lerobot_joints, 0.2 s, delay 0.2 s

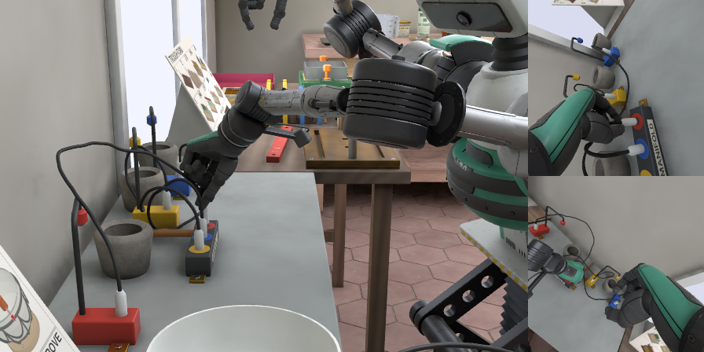R joints 129 65 -62 110 -86 110 -136, 415 -262 1223, 0 0 -100, 100 2 0, 16, tips 15 25 124, 16 68 126, 6 44 74, -10 41 66, -21 39 60. L joints 117 9 -105 90 77 -43 7, 538 -157 934, 41 9 -91, -22 98 0, 0, tips 15 -37 125, 16 -57 126, 6 -44 75, -10 -40 66, -22 -39 60. Torso joints 189. Base. Camera 615 994 1343, -15 -94 -30, -99 16 -1
{"right_j1.pos": 129.4, "right_j2.pos": 65.0, "right_j3.pos": -62.1, "right_j4.pos": 110.4, "right_j5.pos": -86.3, "right_j6.pos": 109.6, "right_j7.pos": -135.7, "right_grip.pos": 16, "right_thumb_x.pos": 15.3, "right_thumb_y.pos": 25.3, "right_thumb_z.pos": 124.2, "right_index_x.pos": 15.6, "right_index_y.pos": 68.2, "right_index_z.pos": 125.5, "right_middle_x.pos": 6.4, "right_middle_y.pos": 43.6, "right_middle_z.pos": 74.4, "right_ring_x.pos": -9.9, "right_ring_y.pos": 40.6, "right_ring_z.pos": 66.0, "right_little_x.pos": -21.2, "right_little_y.pos": 39.4, "right_little_z.pos": 59.7, "left_j1.pos": 117.2, "left_j2.pos": 8.9, "left_j3.pos": -104.7, "left_j4.pos": 89.8, "left_j5.pos": 76.7, "left_j6.pos": -42.6, "left_j7.pos": 6.7, "left_grip.pos": 0, "left_thumb_x.pos": 14.9, "left_thumb_y.pos": -37.1, "left_thumb_z.pos": 124.9, "left_index_x.pos": 15.9, "left_index_y.pos": -56.8, "left_index_z.pos": 126.1, "left_middle_x.pos": 6.0, "left_middle_y.pos": -43.8, "left_middle_z.pos": 74.5, "left_ring_x.pos": -9.5, "left_ring_y.pos": -40.3, "left_ring_z.pos": 66.0, "left_little_x.pos": -21.6, "left_little_y.pos": -38.9, "left_little_z.pos": 59.8, "t1.pos": 188.9, "forward.pos": 0.0, "left.pos": 0.0, "turn_left.pos": 0.0}

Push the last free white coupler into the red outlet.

{"right_j1.pos": 129.4, "right_j2.pos": 65.0, "right_j3.pos": -62.1, "right_j4.pos": 110.4, "right_j5.pos": -86.3, "right_j6.pos": 109.6, "right_j7.pos": -135.7, "right_grip.pos": 16, "right_thumb_x.pos": 15.4, "right_thumb_y.pos": 25.3, "right_thumb_z.pos": 124.2, "right_index_x.pos": 14.9, "right_index_y.pos": 68.4, "right_index_z.pos": 125.3, "right_middle_x.pos": 6.4, "right_middle_y.pos": 43.6, "right_middle_z.pos": 74.7, "right_ring_x.pos": -10.0, "right_ring_y.pos": 39.8, "right_ring_z.pos": 65.2, "right_little_x.pos": -20.9, "right_little_y.pos": 39.4, "right_little_z.pos": 59.8, "left_j1.pos": 117.2, "left_j2.pos": 8.9, "left_j3.pos": -104.8, "left_j4.pos": 90.0, "left_j5.pos": 76.3, "left_j6.pos": -42.6, "left_j7.pos": 7.0, "left_grip.pos": 0, "left_thumb_x.pos": 17.0, "left_thumb_y.pos": -56.9, "left_thumb_z.pos": 117.6, "left_index_x.pos": 19.4, "left_index_y.pos": -37.1, "left_index_z.pos": 118.3, "left_middle_x.pos": 6.0, "left_middle_y.pos": -43.9, "left_middle_z.pos": 70.6, "left_ring_x.pos": -9.5, "left_ring_y.pos": -40.3, "left_ring_z.pos": 63.0, "left_little_x.pos": -20.6, "left_little_y.pos": -38.9, "left_little_z.pos": 56.8, "t1.pos": 188.8, "forward.pos": 0.0, "left.pos": 0.1, "turn_left.pos": 0.0}
